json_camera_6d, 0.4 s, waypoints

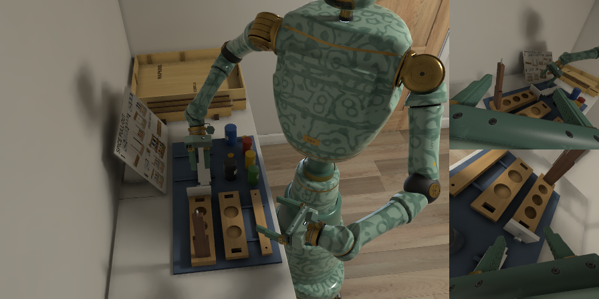R -92 65 1507, 9 100 -1, -61 5 -79, 68. L 132 185 1121, -83 -28 48, 55 -59 59, 110. Base. Camera 1250, -3 -71 -70
{"right": {"position": [-0.092, 0.065, 1.507], "rotation": [0.785, -0.081, -0.614, -0.612, 0.049, -0.790], "gripper": 0.068}, "left": {"position": [0.132, 0.185, 1.121], "rotation": [-0.121, -0.753, -0.647, 0.548, -0.594, 0.589], "gripper": 0.110}, "base": [0.000, 0.000, 0.000]}

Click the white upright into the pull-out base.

{"right": {"position": [-0.093, 0.035, 1.565], "rotation": [0.384, -0.047, -0.922, -0.918, 0.084, -0.387], "gripper": 0.068}, "left": {"position": [0.132, 0.185, 1.121], "rotation": [-0.119, -0.753, -0.647, 0.544, -0.595, 0.592], "gripper": 0.110}, "base": [0.000, 0.000, 0.001]}
